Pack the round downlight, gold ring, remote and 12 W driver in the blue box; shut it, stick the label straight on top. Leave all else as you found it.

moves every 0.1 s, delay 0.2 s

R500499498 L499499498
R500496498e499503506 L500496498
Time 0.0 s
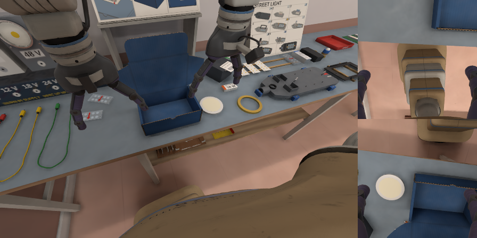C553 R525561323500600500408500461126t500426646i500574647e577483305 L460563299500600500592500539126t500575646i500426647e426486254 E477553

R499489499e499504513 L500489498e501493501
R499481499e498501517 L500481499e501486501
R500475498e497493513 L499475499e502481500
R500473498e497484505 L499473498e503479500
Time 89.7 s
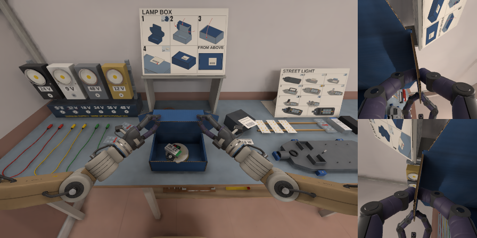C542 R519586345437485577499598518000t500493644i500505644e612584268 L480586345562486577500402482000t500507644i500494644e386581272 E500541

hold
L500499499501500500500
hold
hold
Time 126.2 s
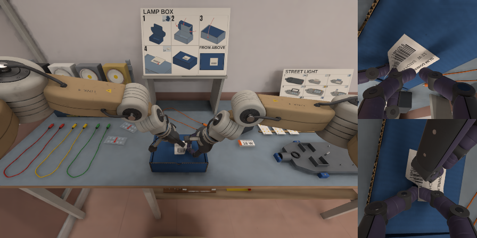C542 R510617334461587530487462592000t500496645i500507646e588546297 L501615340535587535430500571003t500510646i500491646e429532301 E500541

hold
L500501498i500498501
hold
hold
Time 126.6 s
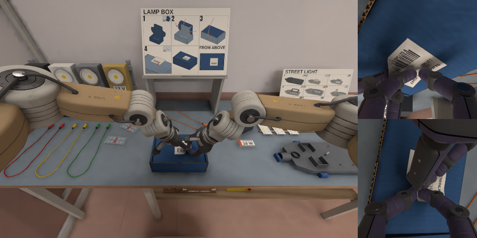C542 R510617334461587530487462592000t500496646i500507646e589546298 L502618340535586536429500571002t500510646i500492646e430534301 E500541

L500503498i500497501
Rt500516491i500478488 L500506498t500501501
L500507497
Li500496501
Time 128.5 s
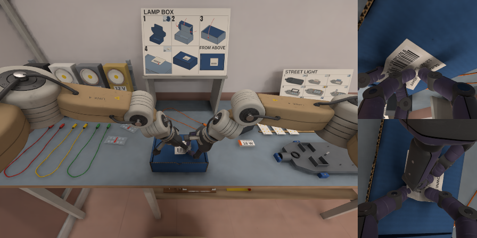C542 R510617335461587530487462592019t500482646i500518646e589546298 L502618341536586536429499571002t500509645i500490646e430534301 E500541

R508497494t500499500 Li500495502
R511497493 Lt500507504
R513498493
R515498493t500501500 Lt500508504
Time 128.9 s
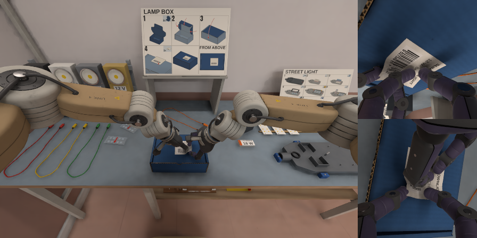C542 R512617334461587531487462592019t500481646i500516646e590546297 L503618340536586536429500571004t500509645i500489647e430534301 E500541

R515498493499500499500 Li500498501
R515499493t500502499 Lt500510503i500500501
R511499495 Lt500510503i500502500
R504503498t500501500 Lt500510503i500502500
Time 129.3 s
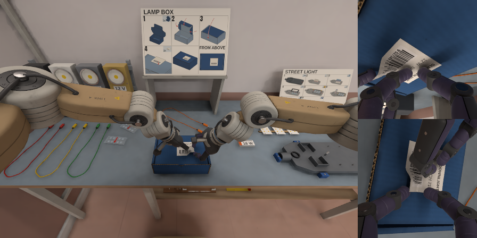C542 R518617332461587531488462592018t500482646i500516646e596546296 L503618340537586536430500571006t500509646i500486648e430534301 E500541

R500504500e501500500 Li500502500
R499503500e498499501 Lt500510503i500503500
hold
L495507500i500504500
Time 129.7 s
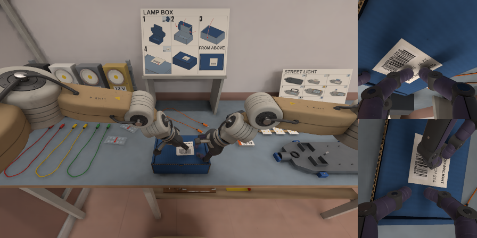C541 R519617332461587530487463592016t500484645i500516646e597546296 L503618340536586536430500571006t500510646i500487647e430534302 E500541

Rt500498502
Li500504499
hold
R499502500t500497502 L495506501i500504499
L495503500
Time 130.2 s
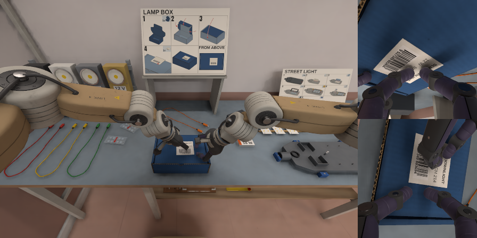C541 R519617332461587530487463592015t500485646i500516646e596546296 L503618341537586536430500571005t500510646i500489647e429534302 E500541

Rt500496502 L499502500
L507502499499499501500
L513501503499499501500i500499500
Rt500495502 L513502508499499501500i500498500
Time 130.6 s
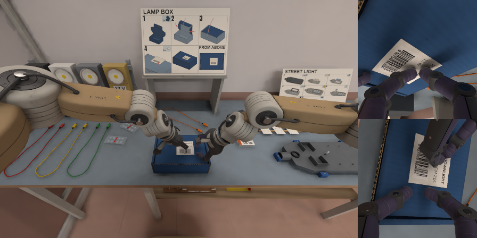C541 R519617332461587530487463592015t500485646i500516646e597545296 L503618341536586536429500571003t500512646i500492647e430534302 E500541

L505502510t500504502
L493502508t500502501
Rt500494502 L484501506500500500500t500501501
L479501502t500502501
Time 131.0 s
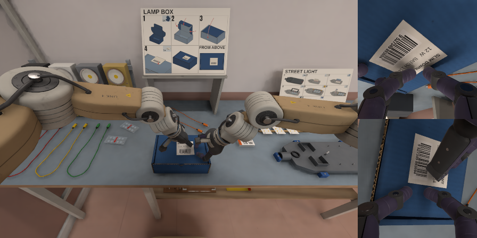C541 R519617332461587530487463592015t500485646i500516646e597545296 L507617344534587535429500570007t500514647i500490647e436534301 E500541

L477501499t500502501
Rt500494502 L478501496t500502501
L482501492t500502501
Rt500493502 L490502485t500501501
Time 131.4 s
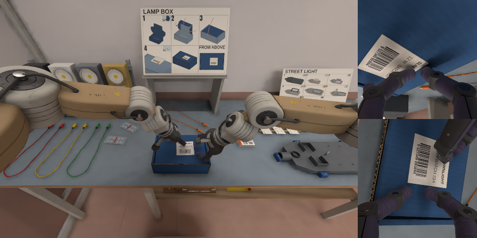C542 R519617332461587530487463592015t500485646i500516646e597545295 L498617344534587536429499570006t500512647i500490647e427534301 E500541

L496502479
L498502477t500499500
L503502481t500498499
L511501487t500497499
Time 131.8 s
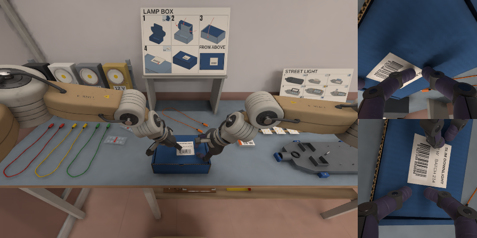C542 R519617332461587530487463592016t500484646i500516646e597545295 L496617338534587536428499570007t500514648i500490647e424533301 E500541

Rt500493502 L517501492t500497499
L519501496t500497499
L524501498t500496499
L521501500
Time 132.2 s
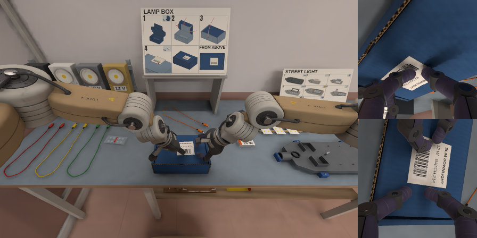C542 R519617332461587530487463592016t500484646i500516646e597545295 L502618334534587536428499570006t500512647i500490647e430534301 E500541

Rt500493502 L515501498
hold
L502500498
Rt500493503
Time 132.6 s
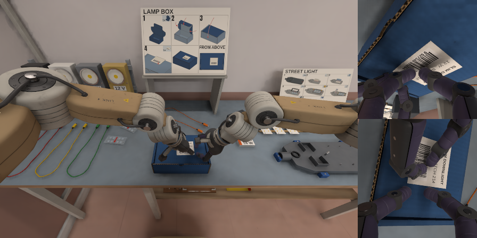C542 R519617332461587530487463592016t500484646i500516646e597545295 L508618334533587536428499570003t500510646i500490646e435534301 E500541

hold
hold
R501493499 L499490499t500501500
R503483499t500490502i500502500 L497479499t500503500i500498500
R509477498503500500500t500495500 L489475499
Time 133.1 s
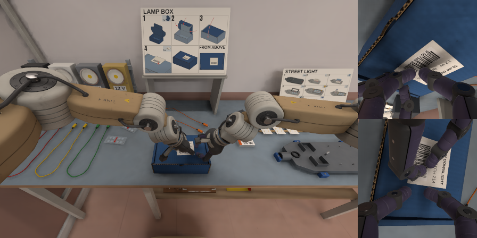C542 R519617332461587530487463592016t500484646i500516646e597545295 L508618334534587536428499570003t500510646i500490646e435535301 E500541

R516476497504500500500t500500498i500505500 L481477499t500505500i500495500
R522477498505500500500t500503498 L475479499
R525478499505500500500t500500499i500506501 L472480500500501499500t500505500i500494500
R526479499505500499500 L471482500e470487495
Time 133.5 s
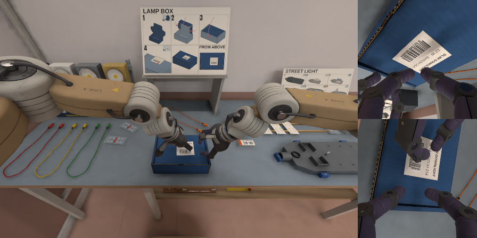C542 R523609331461586533488460591026t500476647i500518646e601541293 L504609333534587535428499570008t500513646i500488646e430529300 E500541

R525478499505500500500t500496500i500505500 L470482500t500505500i500494500
R524480499504500500500i500503500 L470482499
R520483499503500500500 L471482499t500505500i500495500
R511489499502500500500 L473483500i500496500
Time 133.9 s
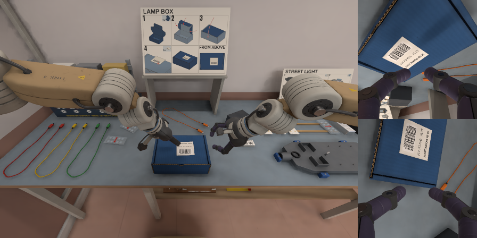C542 R535600331461583539488453587032t500476646i500524647e612537286 L492602334535587535429500570019t500518646i500482646e417523298 E500541

L476485500500500499500
L485490500
R499499499
hold
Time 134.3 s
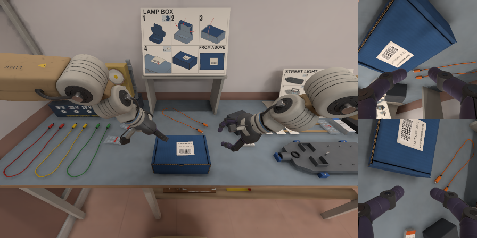C542 R540595332461582542488450586035t500474646i500525647e617536282 L480595334536586536429500570029t500523646i500477647e405520294 E500541

L500499498
hold
L501500499t500499500i500501500
L510505498t500495499i500507498
